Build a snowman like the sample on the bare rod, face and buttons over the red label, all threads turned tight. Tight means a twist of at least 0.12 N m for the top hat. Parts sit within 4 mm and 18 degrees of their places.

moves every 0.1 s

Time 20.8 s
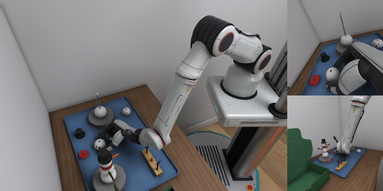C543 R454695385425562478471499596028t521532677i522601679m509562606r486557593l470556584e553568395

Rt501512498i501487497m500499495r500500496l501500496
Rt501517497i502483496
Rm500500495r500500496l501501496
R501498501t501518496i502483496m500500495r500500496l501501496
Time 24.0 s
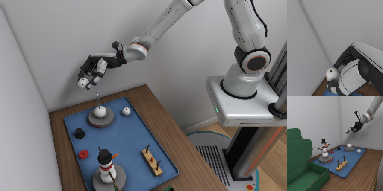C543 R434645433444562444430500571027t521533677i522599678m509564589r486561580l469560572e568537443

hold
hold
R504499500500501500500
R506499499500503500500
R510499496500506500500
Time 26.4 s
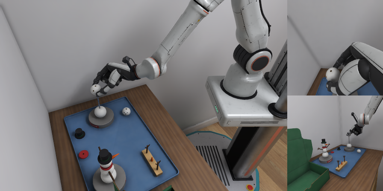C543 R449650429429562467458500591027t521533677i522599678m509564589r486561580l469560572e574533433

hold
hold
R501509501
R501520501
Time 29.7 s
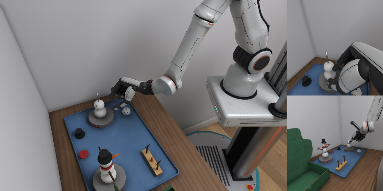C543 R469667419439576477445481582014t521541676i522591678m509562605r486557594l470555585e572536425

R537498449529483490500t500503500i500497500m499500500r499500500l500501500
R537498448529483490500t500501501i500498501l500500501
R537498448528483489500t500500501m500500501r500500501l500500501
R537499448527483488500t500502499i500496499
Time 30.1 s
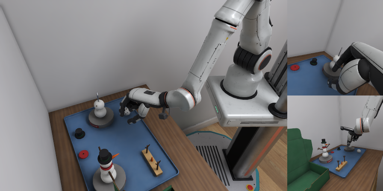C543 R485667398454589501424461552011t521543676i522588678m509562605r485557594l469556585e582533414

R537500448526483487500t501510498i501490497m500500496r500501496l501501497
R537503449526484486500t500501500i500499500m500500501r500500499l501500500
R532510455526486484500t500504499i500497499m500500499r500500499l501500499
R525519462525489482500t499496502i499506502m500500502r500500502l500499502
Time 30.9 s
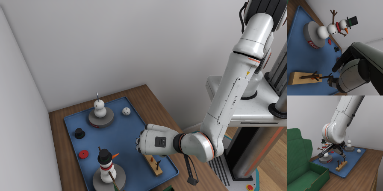C543 R507681371489582556401486502009t521545677i522587678m509562606r486557594l470555585e582547389

R500510500503500495500
hold
hold
hold
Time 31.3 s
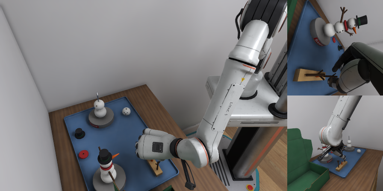C543 R507684371493581559400490502009t521545677i522588678m509562606r486557594l470556585e580549388

hold
hold
R500506504499501501500
R499513508499503501500
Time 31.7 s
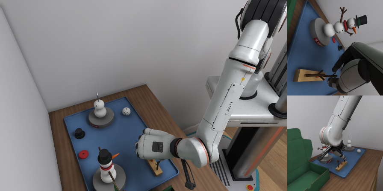C543 R507685371493581558401490502009t521545677i522588678m509562606r486557594l470556585e579550388

R499514509
R499511508
R500506506500500501500
hold
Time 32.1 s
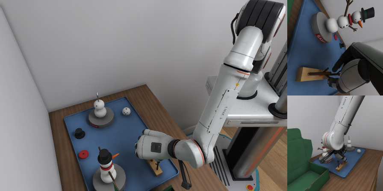C543 R506690374494581558401489504009t521545677i522588678m509562606r486557594l470556585e577552386

hold
Rt500504500i500498500
Rt500506500i500496500
hold
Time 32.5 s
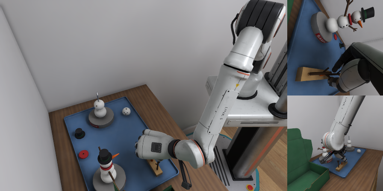C543 R507690374493581558401489504005t521548677i522586678m509562605r486557594l470556585e577552386

Rt500505500i500495500
Rt500505500i501496500
Rt500505500i501495500
Rt500505500i501495500
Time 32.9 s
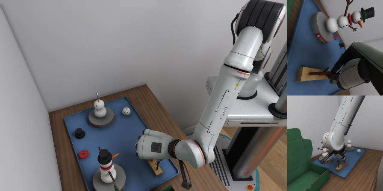C543 R507690374493581558401489504000t521554677i523581678m509562605r486557594l470556585e577552386

Rt500505500i500495500
Rt500503499i500497499m500500499
Rt501507497i501494497m500500496r500500497l501500497
Rt502510496i502491496m500499495r500500496l501501496
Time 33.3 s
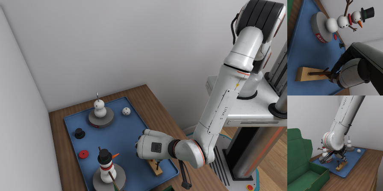C543 R507690374493581558401489504000t521555677i523579678m509562604r486557593l470556584e577552386

Rm500500495r500500496
Rt501509497i502490497m500500495r500500496l501501496
Ri501490497m500500496r500500496
Rm500500496r500501496l501501497
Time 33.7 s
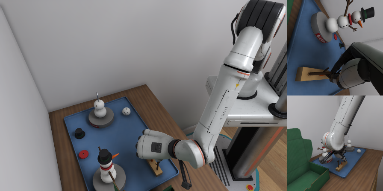C543 R507690374493581558401489504000t522556676i524579678m509562598r486557588l470557579e577552386

Rm500500496r500501496l500501497
R501496501
R500491501m500500496r500501496l500501497
R500485501
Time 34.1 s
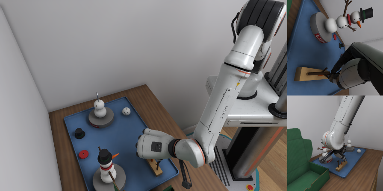C543 R506688374493581558401489504000t522556676i523579678m509562593r486558583l470558575e578551387

R500480502m500501496r499501497l500501497
R495476511498499502500
R486474525494497506500m500501498r499502498
R478474537491496509500
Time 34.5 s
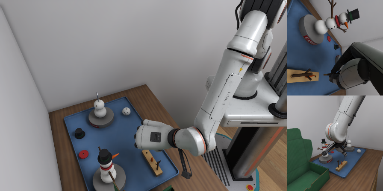C543 R503679379489583555401485503000t522556676i523579678m509563590r486559580l469559573e580544395

R474475544489494511500
R474476546488493512500
R476479544489493512500
R478482540490494511500
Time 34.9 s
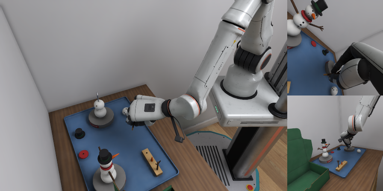C543 R491669397471588538405469497000t522556676i523579678m509564590r485560580l469559572e583533413

R480486536490494510500
R482489533491493510500
R483491531491493510500
R483494531491493509500
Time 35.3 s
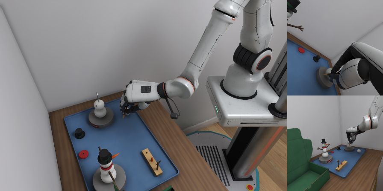C543 R482664410455587521411456493000t522556676i523579678m509564590r485560580l469559572e583530424

R483495531491492509500
R482497532490491510500
R481499534489491511500
R480501535488490511500
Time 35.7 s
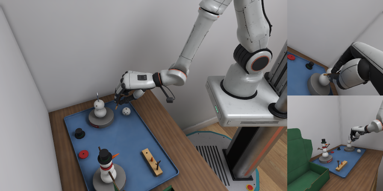C543 R473662423442582502419443490000t522556676i523579678m509564590r485560580l469559572e574533435

R479503536488488512500
R478504538487486512500
R476505540487485513500
R476506540487485513500
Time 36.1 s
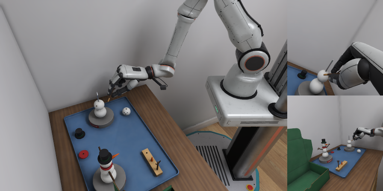C543 R462663437432569475432428487000t522556676i523579678m509564590r485560580l469559572e558546455

R479507534488486511500
R484507523491489509500
R489507506495494506500
R493506495
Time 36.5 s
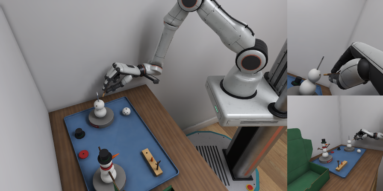C543 R454666446430555455444418487000t522556676i523579678m509564590r485560580l469559572e548562470

R497503494500500501500
hold
hold
hold
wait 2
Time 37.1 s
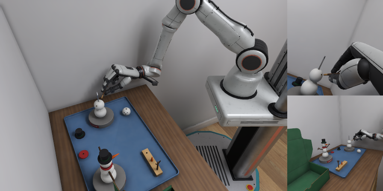C543 R454667444429554455445418487000t522556676i523579678m509564590r485560580l469559572e547563469

R500499499
R500499498
hold
hold
hold
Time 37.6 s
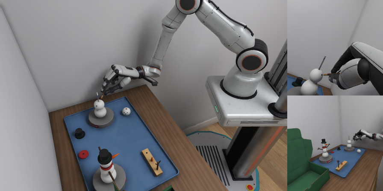C543 R453667444429554455445418487000t522556676i523579678m509564590r485560580l469559572e547563469

R501499499500499500500
R501500498501498499500
R500501497
R500501496t500509497r500501499
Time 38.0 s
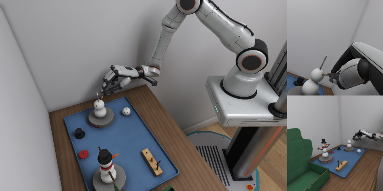C543 R453667443431556454444418485000t522556676i523579678m509564590r485560580l469559572e547563469

R500501495
R500501496
hold
hold
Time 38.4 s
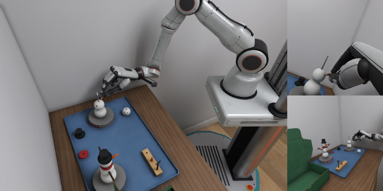C543 R453668441431556454444418485000t521556676i523579678m509564590r486561579l469559572e546564468

R501499500
hold
R501500499
R500501497
R500502495
R499503495
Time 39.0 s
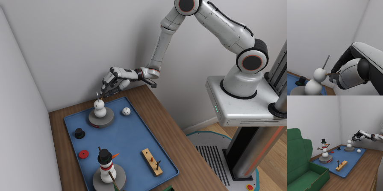C543 R452669440431556454444418485000t521556676i523579678m509564590r486561579l469559572e546564467

R499502495
R500501496
hold
hold
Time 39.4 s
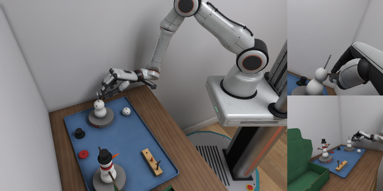C543 R452669439431556454444418485000t521556676i523579678m509564590r486561579l469559572e545565466

hold
Rt500504499i501495498
Rt500499500i500499500
Ri500501500
Rt500499500i500502500
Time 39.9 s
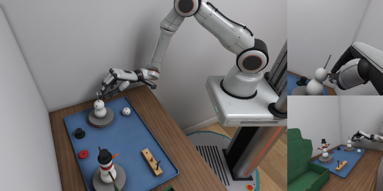C543 R452670439431556454444418485000t521554676i523580678m509564589r486561579l469559572e545565466

Rt500498500i500502500
Rt500497500i499503500
Rt500494500i499506500m500498504r500498505l501498504
Ri499505500m500496506l500498504
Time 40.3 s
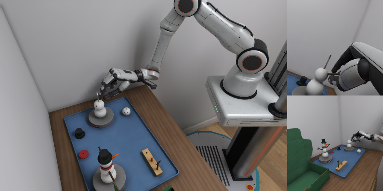C543 R452670439431556454444418485002t521550676i522584678m509562592r486559582l469558574e545565466

Rt500496500m500499510r500496506l501498508
Rm500500506r500498507l501498506
Rm500500504r500499506l500500504
Rm499500503r500500506l500500502
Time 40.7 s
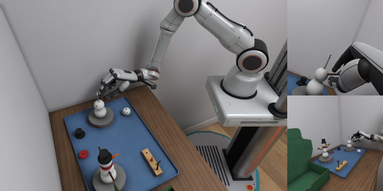C543 R452670439431556454444418485005t521547676i522587678m510561600r486557590l469556581e545565466

Rm499500503r500500503l501500503
Rm500500503r500500503l501500502
Rm500500503l501500502
R504497497m500501503l500499501
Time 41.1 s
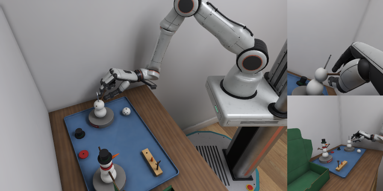C543 R452669439431556454444418485005t521547676i522587678m509561604r486557594l470556584e545565466

R509494492
R514491486500499500500
R519488481501498500500m500500501
R522489477505494502500t500497500i500502500
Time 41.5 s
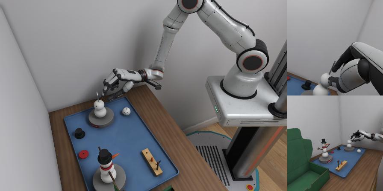C543 R459665432432556453445418483006t521547676i522587678m509562605r486557594l469555584e547560463

R525492472510486505500
R526496470514479508500t500498500i500501500
R526497469517475511500
R526498469518472513500
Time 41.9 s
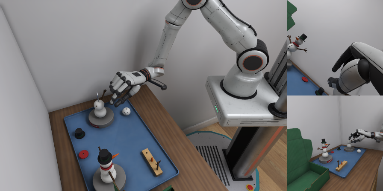C543 R470664418439559447467420450009t521545676i522588678m509562606r486557594l469555584e550556462

R526499470518471514500
R525500472517471515500
R525500472515471515500
R525502471515470516500
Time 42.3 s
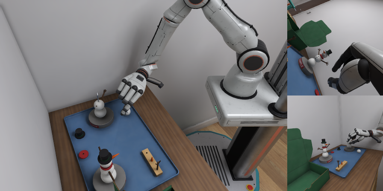C543 R481664405450560438511433426009t521545676i522588678m509562606r486557594l469555584e551554459

R525505470514469516500
R525507469513469515500
R526509468512469514500
R527512465510468514500
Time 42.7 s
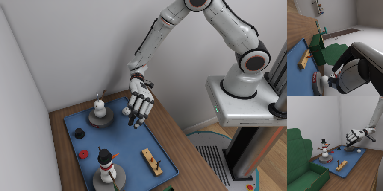C543 R493668390466563430558456432009t521545676i522588678m509562606r486557594l469555584e549554451

R529516463509467513500
R530520462508467512500
R531521461508467512500
R529520462506468511500
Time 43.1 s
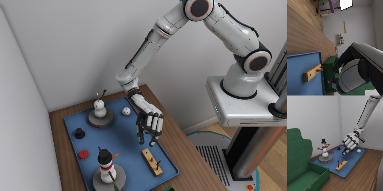C543 R508677373490567426591477466009t521545676i522588678m509562606r486557594l469555584e546557436

R526518465505470510500
R521515473504476508500
R515510481502483506500
R509504490501491503500
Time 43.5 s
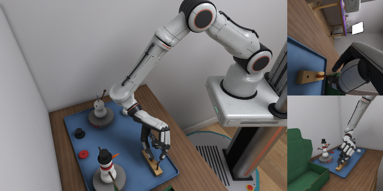C543 R516684362506570429599488497009t521545676i522588678m509562606r486557594l469555584e545561423

hold
R501499501500499500500
hold
hold
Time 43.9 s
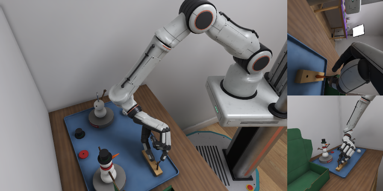C543 R517684362507570429599489499009t521545676i522588678m509562606r486557594l469555584e545562422

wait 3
R501499502
hold
R501499501
hold
R501500499
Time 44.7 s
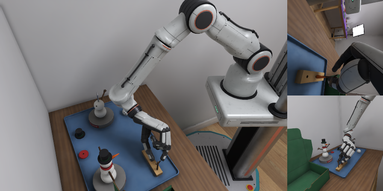C543 R517684362507570429599489499009t521545676i522588678m509562606r486557594l469555584e545562422

R501506495
R501512490
R501512489
R501509490
